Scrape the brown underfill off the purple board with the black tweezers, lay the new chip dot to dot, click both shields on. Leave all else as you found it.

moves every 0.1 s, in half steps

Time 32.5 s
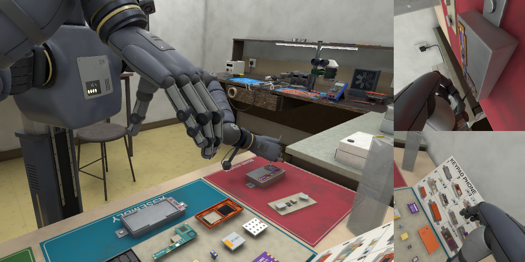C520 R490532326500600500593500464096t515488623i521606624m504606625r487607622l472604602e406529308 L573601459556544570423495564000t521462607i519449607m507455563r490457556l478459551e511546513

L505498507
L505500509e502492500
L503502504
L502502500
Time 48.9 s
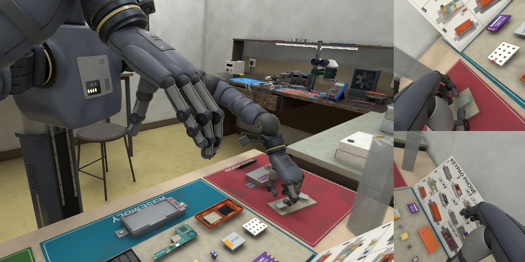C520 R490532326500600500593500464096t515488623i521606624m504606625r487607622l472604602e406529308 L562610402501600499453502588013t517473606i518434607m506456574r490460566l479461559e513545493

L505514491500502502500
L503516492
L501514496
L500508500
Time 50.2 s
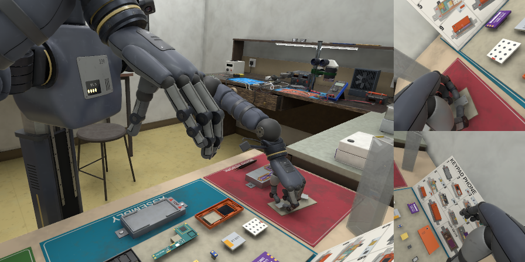C520 R490532326500600500593500464096t515488623i521606624m504606625r487607622l472604602e406529308 L563613401501600499454502589005t517467606i518438608m506456574r490460566l479461559e513547490

Lt500501499i500502499
Lt501498498i501504498m500500497r500500498l501500498
Lr500500497
Li501504499m501500497l501500497
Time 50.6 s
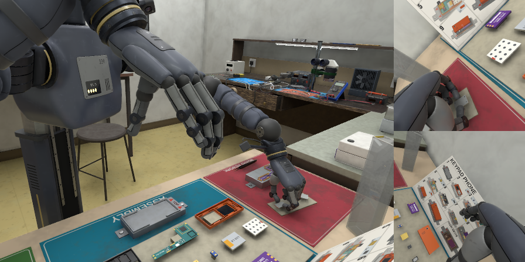C520 R490532326500600500593500464096t515488623i521606624m504606625r487607622l472604602e406529308 L563613401501600499454502589005t518468606i518439607m506456572r490460564l479461558e513547490

L500498500t500497499m501500497r500500497
L500488500m500500497r500500497l500500497
L500476502i500504498m500500497r500500497
L502462514500498500500m500500497r500500497l500500498
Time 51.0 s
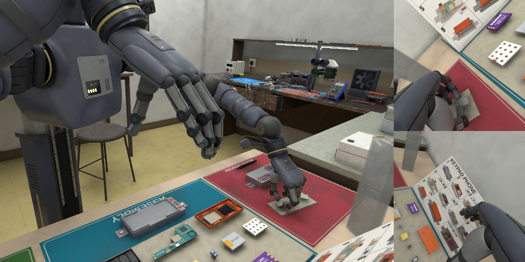C520 R490532326500600500593500464096t515488623i521606624m504606625r487607622l472604602e406529308 L563610401501600499454502589005t518468606i518440608m506456568r491460561l479461555e513546491

L506458533500496500500
L512472562500492500500m500500497r500499498l500499499e504478559
L519490589500490500500e498484576
L521500602500488502500e491490582
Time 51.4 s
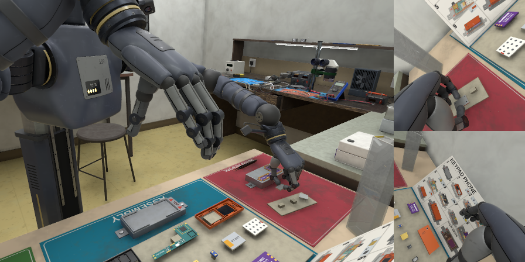C520 R490532326500600500593500464096t515488623i521606624m504606625r487607622l472604602e406529308 L566604414502600499449502586005t518468607i518440608m507456565r491460558l479460553e514542504

L521502602500488502500m500499500r499498499l500499499
L519500599500488500500
L519500597500488500500
L519502587500490500500
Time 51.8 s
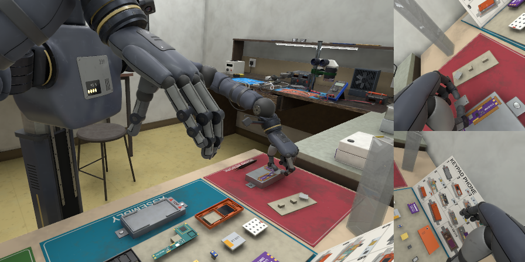C520 R490532326500600500593500464096t515488623i521606624m504606625r487607622l472604602e406529308 L571604436501600498441502581005t518468607i518440608m507455565r490458557l478459553e510541520

L515506571500492500500
L509514541
L504520515
L502514502
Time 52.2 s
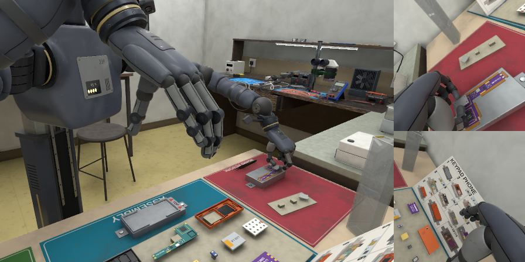C520 R490532326500600500593500464096t515488623i521606624m504606625r487607622l472604602e406529308 L573607447501600498438502579005t518468607i518440608m507455565r490458557l478459552e508542526

L498506500
L500500500500498500500
L500500502
hold
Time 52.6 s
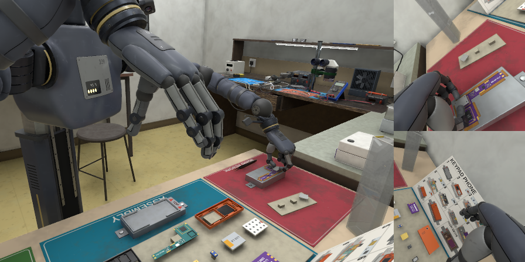C520 R490532326500600500593500464096t515488623i521606624m504606625r487607622l472604602e406529308 L573608447501600498438502578005t518468607i518440608m507455565r490458557l478459552e508542526

L500500500500502500500
L500502498500504500500
L500506498500506500500
L500504500500506500500
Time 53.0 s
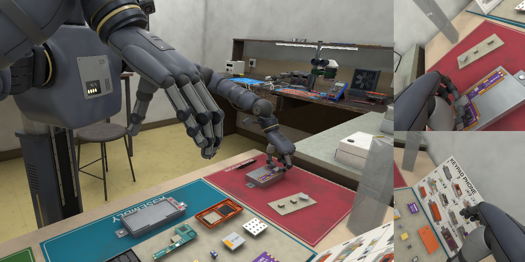C520 R490532326500600500593500464096t515488623i521606624m504606625r487607622l472604602e406529308 L573609446501600498440502580005t518468607i518440608m507455565r490458557l478459552e508542526

hold
hold
Lt499498499
Lt500499500i500501500
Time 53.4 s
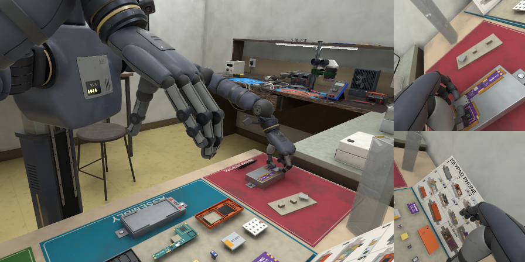C520 R490532326500600500593500464096t515488623i521606624m504606625r487607622l472604602e406529308 L573609446501600498441502581005t518468607i518440608m507455565r490458557l478459552e508543525

Lt500501500i500499500
Lt501502500i500498500
Lt500504500i499496500
L500500500t500502500m500501504r500501502l500500502
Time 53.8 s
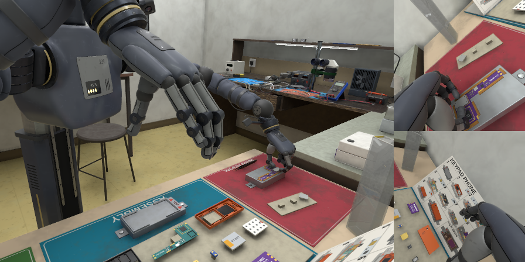C520 R490532326500600500593500464096t515488623i521606624m504606625r487607622l472604602e406529308 L573609446501600498441502581010t518471607i518437608m507455565r490458557l478459553e508543525

Lm500500506r500501504
Li500499500m500501507l501501505
Lm500500505
Lm500501504r500500502l501501504
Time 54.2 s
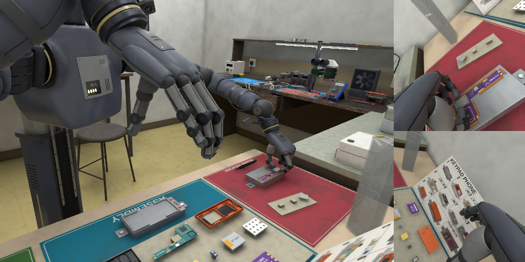C520 R490532326500600500593500464096t515488623i521606624m504606625r487607622l472604602e406529308 L573609446501600498441502581010t518471607i518435608m507456572r490459562l479460557e508543525

Lr500500502
L500494500r500500502
L500490500r500500502l500500501e504488501
Lr500500502
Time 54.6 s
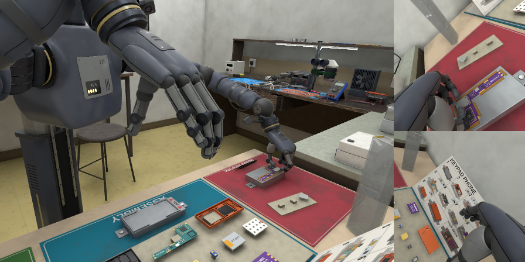C520 R490532326500600500593500464096t515488623i521606624m504606625r487607622l472604602e406529308 L573608446501600498441502581010t518471607i518435608m507457574r490459564l479461559e508541526

hold
hold
L498500502t500496500i501505500r500501501
L498502502498500500500t500495500
Li501506500
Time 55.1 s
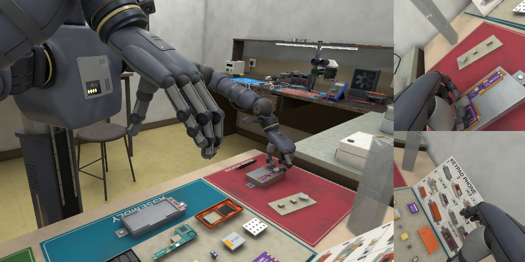C520 R490532326500600500593500464096t515488623i521606624m504606625r487607622l472604602e406529308 L573608446501600498441503581005t518468607i518439608m507457574r490460566l479461559e508541526

L500504500i500506500
L500506500i500505500
L500506500t499499500i500506500
L498508502t500497500i501505500
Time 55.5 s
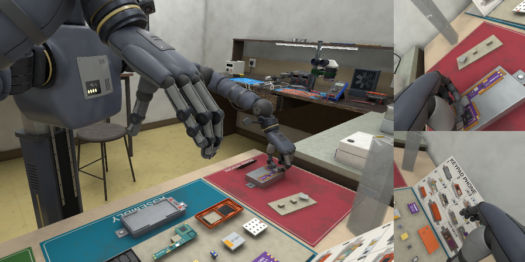C520 R490532326500600500593500464096t515488623i521606624m504606625r487607622l472604602e406529308 L573608446502600497441503581000t518465607i519445608m507457574r490460566l479461559e508542526

L498512502i501505500
L498516502t500496500
L498520502
L498524502t500496500
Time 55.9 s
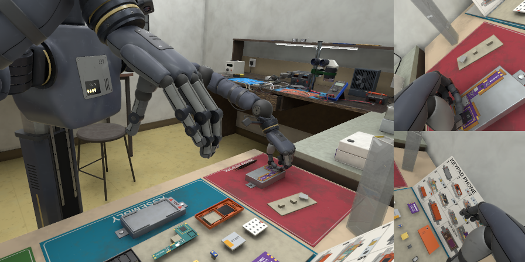C520 R489532326500600500593500464096t515488623i521606624m504606625r487607622l472604602e406529308 L573609446502600497441504580000t518462606i520449608m507457574r490460566l479461559e508542526

Lt500496500
L497524504
Lt500496500
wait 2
L498506502t500509501i498488501
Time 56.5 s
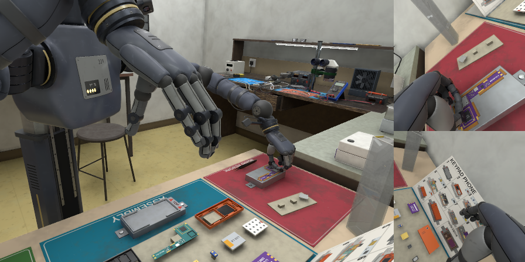C520 R489532326500600500593500464096t515488623i521606624m504606625r487607622l472604602e406529308 L573609446502600496441504580000t517460606i520448607m507457574r490460566l479461559e508542526

L499492496502498502500t500519501i497477500
L508486471502486500500t500520501i496476499
L516484444502476500500t500511500i498488499
L517490430502470500500t500501499i499500500
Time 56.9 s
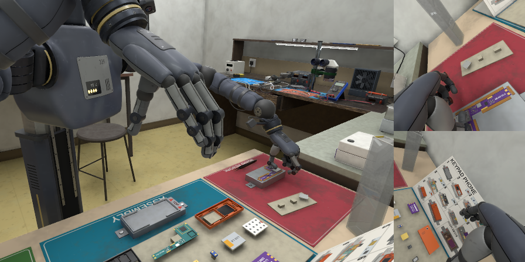C520 R490532326500600500593500464096t515488623i521606624m504606625r487607622l472604602e406529308 L575607438501600498431502572022t517478607i516425607m507457574r490460566l479461559e510541521

L520496426500468500500i501505501
L522500428500468500500
L524500428500468500500i500502500
L521500430500470500500
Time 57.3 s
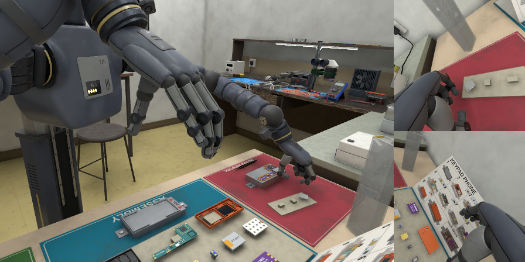C520 R490532326500600500593500464096t515488623i521606624m504606625r487607622l472604602e406529308 L580607422501600499415502553018t517476606i517430608m507457574r490460566l479461559e514543503

L519502436502472500500e503500416
L511512459502480500500e500500439
L504520482e498506469
L503516496500498498500
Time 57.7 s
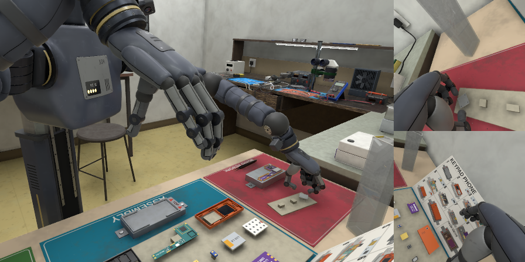C520 R490532326500600500593500464096t515488623i521606624m504606625r487607622l472604602e406529308 L582609414501600500410501543018t517476606i517430608m507457574r490460566l479461559e514544490

hold
hold
L498500500
hold
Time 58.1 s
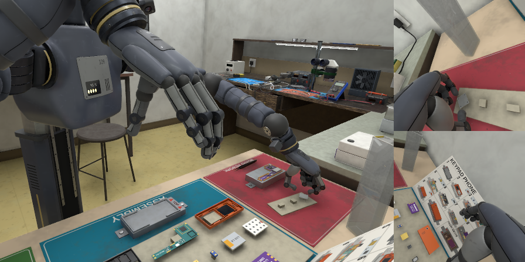C520 R490532326500600500593500464096t515488623i521606624m504606625r487607622l472604602e406529308 L582610414501600500410501543018t517476606i517430608m507457574r490460566l479461559e514544490

hold
L506508499
L511516495
L507516493
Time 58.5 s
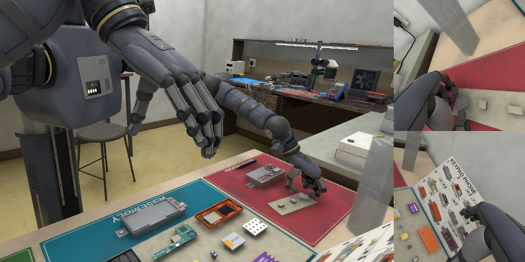C520 R490532326500600500593500464096t515488623i521606624m504606625r487607622l472604602e406529308 L583612413501600500410501543018t517476606i517430608m507457574r490460566l479461559e513545487

L503512496
L500506500
hold
hold
hold
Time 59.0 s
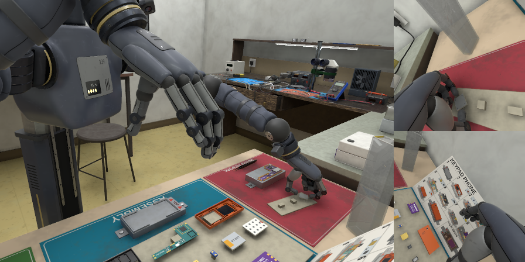C520 R490532326500600500593500464096t515488623i521606624m504606625r487607622l472604602e406529308 L583613413501600500410501543018t517476606i517430608m507457574r490460566l479461559e513546486

Lt500497500i501504500
L502500500498500500500t500496500i501505500
hold
Lt500497500i500503500
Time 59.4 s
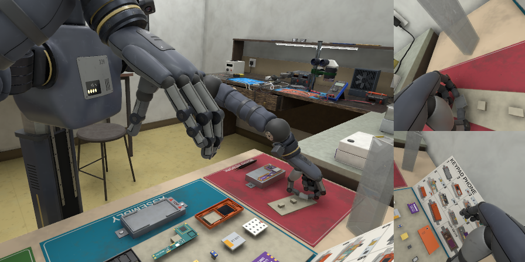C520 R490532326500600500593500464096t515488623i521606624m504606625r487607622l472604602e406529308 L584613413501600499410502543012t517473606i518435608m507457574r490460566l479461559e513546486

Li500502500
Lt500498500
Lt500502500
Lt500499499i500503499m500500498r500500499l500500499
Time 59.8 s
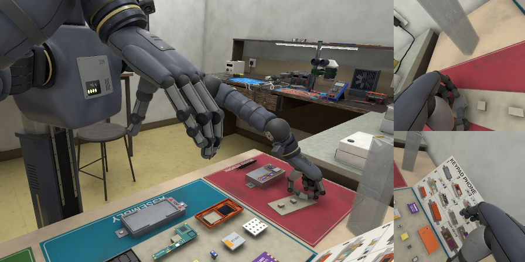C520 R490532326500600500593500464096t515488623i521606624m504606625r487607622l472604602e406529308 L584613413501600499410502543010t517472606i518436608m507457574r490460566l479461559e513546486

Lt500498499i500504498m500500497r500500497l501500497
Li501504498m500500497
L500498500t501497499m500500497r500500497
L500488500t500497499i501505499m500500497r500500497l500500498
